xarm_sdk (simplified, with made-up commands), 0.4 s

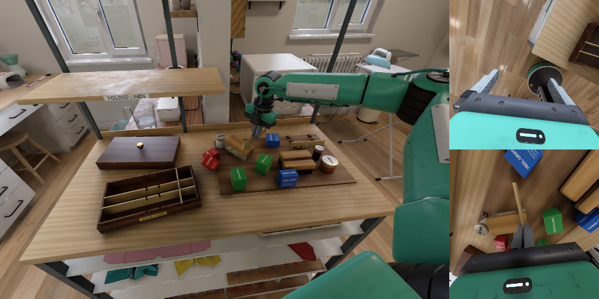R 641 -375 125, 10 6 -99, -89 -43 -11, 3. L 513 438 268, 0 0 -100, 0 -100 0, 110. Base. Head -23 39. Camera 134 -33 546, 71 -30 -63, -38 -92 0
right.set_servo_cartesian([641.2, -374.7, 125.3, -173.5, 0.8, -64.0])
right.set_gripper_position(22)
left.set_servo_cartesian([512.9, 438.2, 267.7, 179.9, 0.1, 0.0])
left.set_gripper_position(850)
base.move(0.0, 0.0, 0.0)
head.move(-22.6, 39.1)

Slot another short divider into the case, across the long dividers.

right.set_servo_cartesian([625.5, -269.3, 122.7, -171.0, 1.4, -47.5])
right.set_gripper_position(0)
left.set_servo_cartesian([512.7, 438.3, 267.6, 179.9, 0.1, 0.0])
